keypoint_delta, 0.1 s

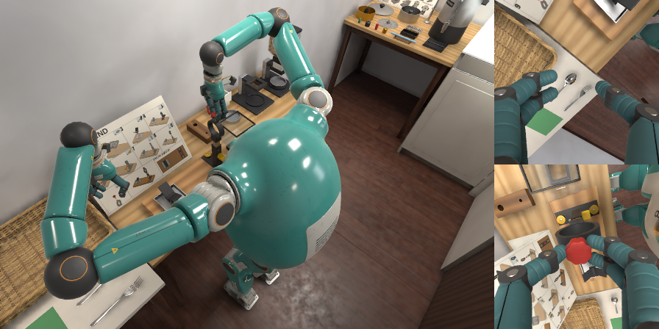R -84 739 809, 0 100 -1, 56 -1 -83, 22, tips 0 -19 145, 12 19 146, -12 20 146. L -365 755 480, 0 100 1, 100 0 -9, 44, tips 0 31 146, 12 -30 147, -12 -30 147. Base. Camera 1059, 3 79 62, 100 -4 0

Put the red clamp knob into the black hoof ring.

R501500502520500490480500505t500521491i500483493m500483494 L500500500496501500505501500t500500500i500500500m500500500
